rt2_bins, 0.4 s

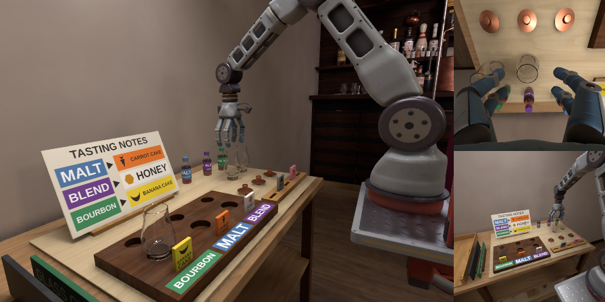R 848 -86 164, 1 0 -100, 3 100 0, 80, tips 19 -48 146, 18 48 146, -18 48 146, -18 -48 146. Base. Camera 361 754 336, 51 -84 -21, -86 -51 -3

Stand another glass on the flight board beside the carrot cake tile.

0 128 125 95 128 128 128 125 128 134 128 128 120 128 128 120 128 128 136 128 128 128 128
